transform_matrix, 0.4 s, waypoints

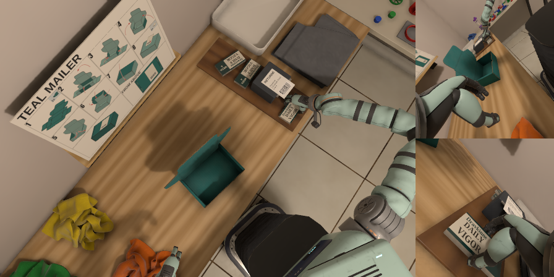R 483 -428 23, 0 0 -100, 98 21 0, 53, tips 13 6 105, 18 71 106, 4 72 105. L 360 299 192, 0 2 -100, -51 86 2, 39, tips 13 -13 105, 17 -65 106, 4 -65 105. Base. Camera 429 102 1197, 16 -15 -98, -66 -75 0
right matrix: -0.211 0.977 -0.001 0.483 0.977 0.211 -0.002 -0.428 -0.002 -0.002 -1.000 0.023; gripper: 0.053; thumb: 0.013 0.006 0.105; index: 0.018 0.071 0.106; middle: 0.004 0.072 0.105
left matrix: -0.862 -0.507 0.001 0.360 -0.507 0.862 0.018 0.299 -0.010 0.015 -1.000 0.192; gripper: 0.039; thumb: 0.013 -0.013 0.105; index: 0.017 -0.065 0.106; middle: 0.004 -0.065 0.105
base: 0.000 0.000 0.000

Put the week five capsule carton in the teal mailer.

right matrix: -0.211 0.977 -0.002 0.466 0.977 0.211 -0.002 -0.430 -0.002 -0.002 -1.000 0.050; gripper: 0.038; thumb: 0.013 0.015 0.105; index: 0.018 0.064 0.105; middle: 0.004 0.068 0.105
left matrix: -0.862 -0.507 0.001 0.361 -0.507 0.862 0.018 0.299 -0.010 0.015 -1.000 0.192; middle: 0.004 -0.065 0.106
